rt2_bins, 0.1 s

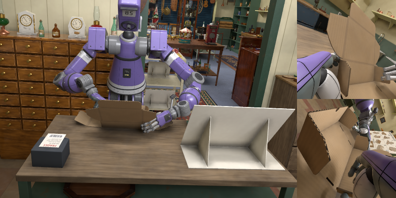R 465 -110 41, 46 1 -89, 8 100 5, 25, tips 16 18 106, 17 72 108, 6 44 74, -10 40 66. L 476 111 43, -29 -87 -41, -95 32 0, 96, tips 15 30 112, 20 -125 112, 4 -125 112, -13 -127 108. Base. Camera 1776 22 630, -94 7 -33, 5 100 7

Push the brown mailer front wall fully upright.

0 129 126 129 129 142 128 196 128 128 128 128 128 128 128 128 128 128 128 128 128 128 128 128 128 128 0 128 129 128 128 128 128 128 128 128 128 128 128 128 128 128
